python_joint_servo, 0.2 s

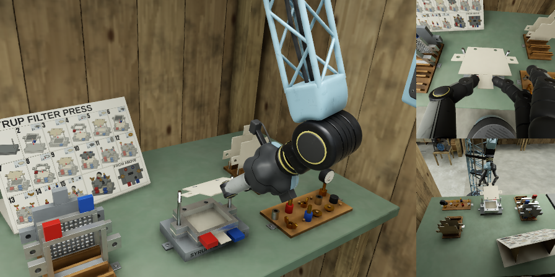R joints -50 66 2 137 22 -66 99, 445 343 1063, 64 28 -72, 40 -92 1, 25, tips 0 -25 175, 30 94 177, 0 23 178, -30 95 176. Torso joints 900. Base. Camera -208 553 1481, 90 -18 -40, -17 -98 6
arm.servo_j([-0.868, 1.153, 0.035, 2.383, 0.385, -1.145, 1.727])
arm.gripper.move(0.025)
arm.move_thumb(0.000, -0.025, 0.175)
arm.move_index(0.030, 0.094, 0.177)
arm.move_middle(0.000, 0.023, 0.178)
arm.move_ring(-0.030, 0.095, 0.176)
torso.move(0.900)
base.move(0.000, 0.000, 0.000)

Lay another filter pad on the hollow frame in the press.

arm.servo_j([-0.870, 1.167, 0.030, 2.362, 0.390, -1.166, 1.724])
arm.gripper.move(0.011)
arm.move_thumb(0.000, -0.007, 0.168)
arm.move_middle(0.000, -0.007, 0.165)
arm.move_ring(-0.030, 0.095, 0.177)
